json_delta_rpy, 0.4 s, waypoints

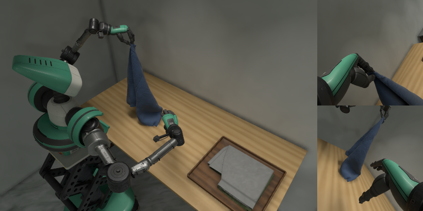R 397 -383 1004, 33 47 -82, 47 67 57, 96, tips 15 -12 123, 21 106 124, 4 106 125, -13 107 122, -28 104 102. L 529 -43 1344, 40 -30 -87, -71 50 -50, 0, tips 16 -35 123, 21 -48 125, 5 -47 126, -12 -47 122, -28 -48 109. Base. Camera -257 -960 1930, 54 51 -67, 65 -76 -5

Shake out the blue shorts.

{"right": {"position": {"x": -0.2, "y": 0.0, "z": 0.1}}, "left": {"position": {"x": -15.0, "y": -4.3, "z": 52.4}, "rotation": {"roll": -2.0, "pitch": -2.9, "yaw": 0.5}, "thumb": {"thumb_x": 3.8, "thumb_y": -33.1, "thumb_z": -16.0}, "index": {"index_x": -3.3, "index_y": 20.1, "index_z": -10.4}, "middle": {"middle_x": -0.3, "middle_y": 10.8, "middle_z": -6.1}, "ring": {"ring_x": 0.0, "ring_y": -0.7, "ring_z": 0.0}, "little": {"little_x": 0.1, "little_y": -0.8, "little_z": 0.0}}}
